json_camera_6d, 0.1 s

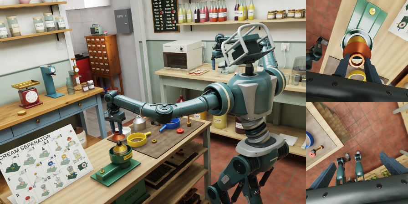R 497 -261 1924, 10 93 35, 87 -25 43, 110. L -199 166 1447, 11 93 35, -88 -8 48, 37. Base. Camera 870, -10 -93 -35
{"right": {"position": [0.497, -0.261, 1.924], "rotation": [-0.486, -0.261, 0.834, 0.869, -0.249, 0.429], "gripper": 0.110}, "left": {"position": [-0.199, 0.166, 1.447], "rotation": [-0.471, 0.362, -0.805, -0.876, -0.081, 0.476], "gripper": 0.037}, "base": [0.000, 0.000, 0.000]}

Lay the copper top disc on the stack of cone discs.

{"right": {"position": [0.497, -0.261, 1.924], "rotation": [-0.486, -0.261, 0.834, 0.869, -0.249, 0.428], "gripper": 0.110}, "left": {"position": [-0.197, 0.188, 1.455], "rotation": [-0.470, 0.363, -0.805, -0.876, -0.083, 0.474], "gripper": 0.028}, "base": [0.000, 0.000, 0.000]}
